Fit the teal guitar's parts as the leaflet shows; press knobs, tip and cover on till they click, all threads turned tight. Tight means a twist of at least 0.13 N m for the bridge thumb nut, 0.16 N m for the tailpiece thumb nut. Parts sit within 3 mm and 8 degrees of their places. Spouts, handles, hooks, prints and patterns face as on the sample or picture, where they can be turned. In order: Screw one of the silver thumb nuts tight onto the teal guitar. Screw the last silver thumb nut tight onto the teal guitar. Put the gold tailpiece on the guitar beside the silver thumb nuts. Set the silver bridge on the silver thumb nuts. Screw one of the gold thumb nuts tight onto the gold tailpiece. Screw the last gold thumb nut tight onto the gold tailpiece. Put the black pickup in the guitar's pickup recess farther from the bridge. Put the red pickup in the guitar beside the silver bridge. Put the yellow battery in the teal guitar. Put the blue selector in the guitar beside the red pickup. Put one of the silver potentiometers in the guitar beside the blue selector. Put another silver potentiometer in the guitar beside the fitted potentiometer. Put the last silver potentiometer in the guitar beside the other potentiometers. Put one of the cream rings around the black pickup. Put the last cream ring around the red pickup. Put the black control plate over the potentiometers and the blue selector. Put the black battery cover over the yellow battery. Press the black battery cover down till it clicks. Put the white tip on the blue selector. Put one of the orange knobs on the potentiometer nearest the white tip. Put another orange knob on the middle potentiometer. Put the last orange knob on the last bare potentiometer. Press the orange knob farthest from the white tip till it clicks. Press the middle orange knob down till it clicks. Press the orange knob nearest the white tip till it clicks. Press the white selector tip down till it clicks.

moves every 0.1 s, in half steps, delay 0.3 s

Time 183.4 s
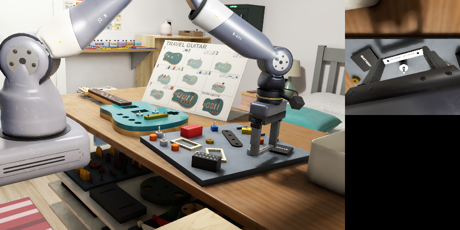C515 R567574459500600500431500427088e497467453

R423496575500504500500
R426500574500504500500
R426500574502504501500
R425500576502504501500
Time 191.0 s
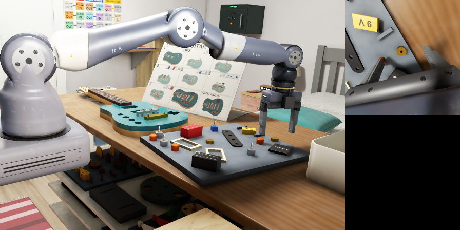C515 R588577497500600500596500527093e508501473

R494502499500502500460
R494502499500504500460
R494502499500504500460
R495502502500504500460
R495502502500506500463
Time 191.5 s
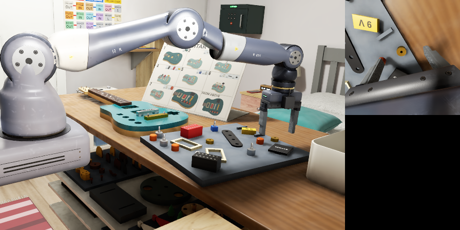C515 R588577498499600500596501527089e508501473

R494502499501506498500
R494502499501506498500
R496502500498506499500
R495502502498504499500
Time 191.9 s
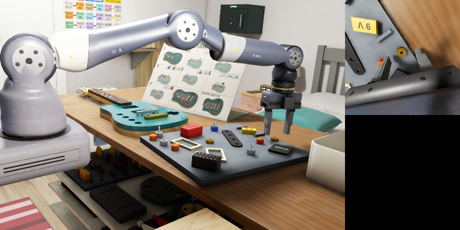C515 R588577498499600501597501523053e508502473

R493502501500504500500
R494502499500506500500
R496504500500506500500
R496502500500506500500
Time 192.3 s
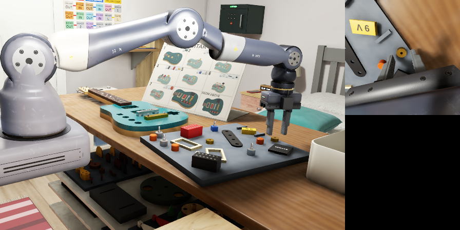C515 R588577498500600500598500519038e508501473

R494502499500506500500
R494502499500504500500
R496502500500504500500
R496502500500506500500
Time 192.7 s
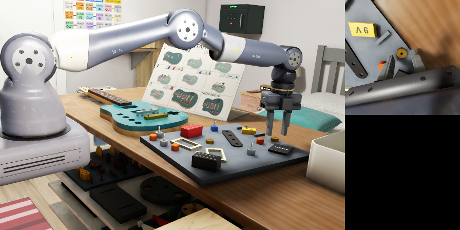C515 R588578498499600500599501515038e508502473

R496502500501506498500
R495502502501506498500
R493502501500506500500
R494502499500504500500
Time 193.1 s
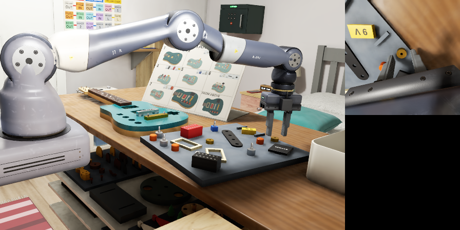C515 R588578498499600500599501511038e508503473

R494502499500504500500
R494504499500506500500
R495508502500508500500
R496514500
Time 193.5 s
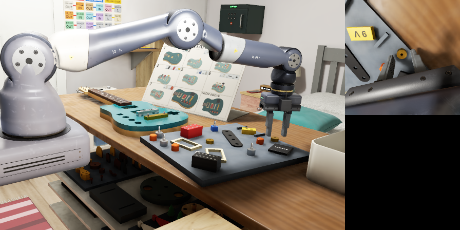C515 R588579498500600501600500507038e508502473

R496518500
R494512499
R494506499
hold
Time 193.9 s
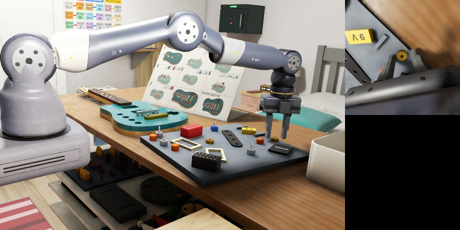C515 R588581498499600501600501503038e509503473

R496500500
hold
R496500500500500500475
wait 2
R494500499
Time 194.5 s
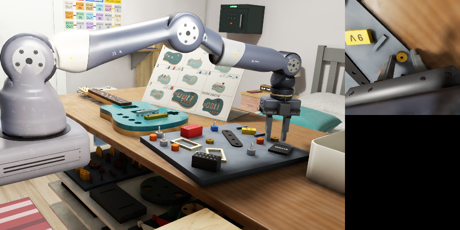C515 R588582498499600501600501503038e509504473

hold
hold
R496498500
R496488500
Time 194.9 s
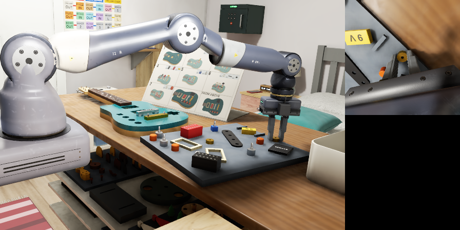C515 R588582498499600501600501503023e509504473

R493474501
R482452504498492499500
R467436512498480499500
R441438524500462500500
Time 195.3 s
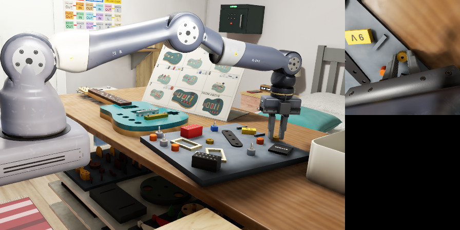C515 R588580498499600501600501503022e509504473

R417458534500444500500
R404476538500434500500
R403490540500434500500
R399498543500432500500
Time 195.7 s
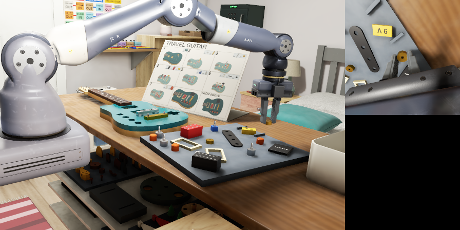C515 R579568502500600500597500525022e503488474

R400500541499432502500
R400500541499430502500
R402500542502432501500
R402500542502432501500
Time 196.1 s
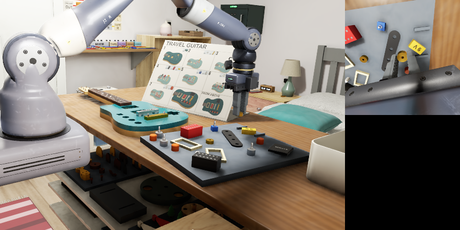C515 R557566511500600500572500569022e491470478

R402502542500432500500
R402502542500432500500
R400500541499432502500
R403502540499432502500
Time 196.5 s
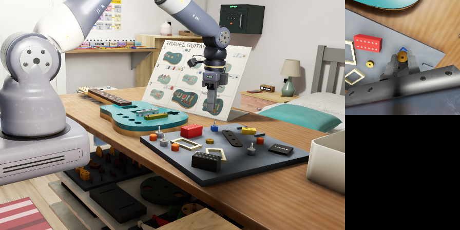C515 R536566520500600501527499596022e480460482

R402506542500432500500
R408510538500438500500
R423514532500448500500
R451518522502466501500
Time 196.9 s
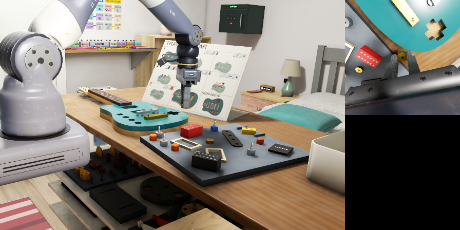C515 R515566529499600500475500597022e469454486

R474520511502482501500
R489514503
hold
hold
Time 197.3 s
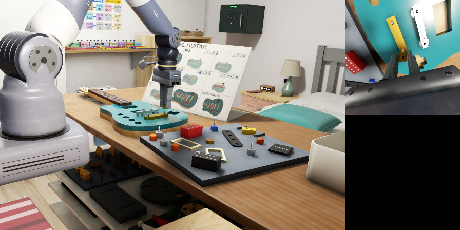C515 R501569534500600501444499583022e462452490

hold
R501504503
R501506503497500501500
R499508502
R499510502
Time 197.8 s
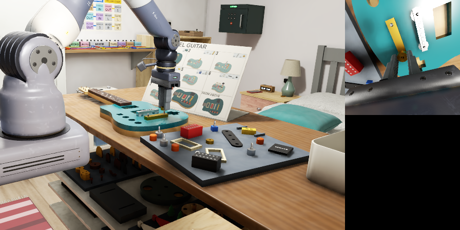C515 R500570535499600501443499582022e462452491

R499512502
R497514501
hold
R499504502
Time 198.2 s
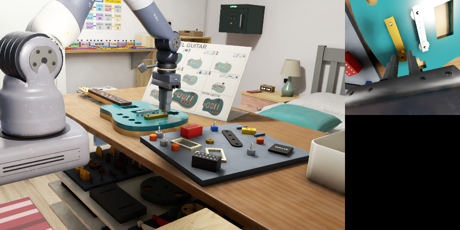C515 R500572535499600500443500582022e463454492

hold
hold
R499502502501528498500
R499502502501558498500
R499502502501580498500
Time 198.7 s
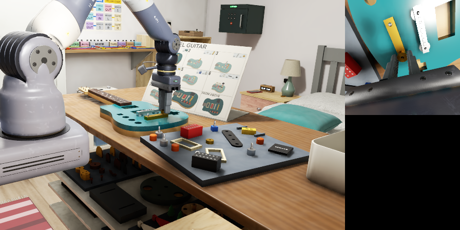C515 R500573535499600499443500582022e463454492

R499502502501598498500
R499502502501606498500
R499502502501608498500
R499502502500608500500
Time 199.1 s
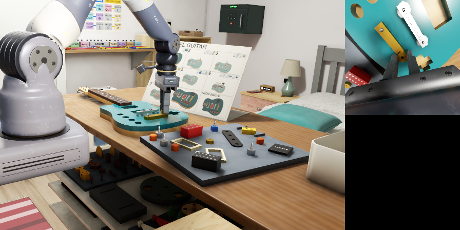C515 R500573535499600500478500598022e463454492

R499502502500608500500
R499502502500608500500
R499502502500606500500
R499502502500606500500
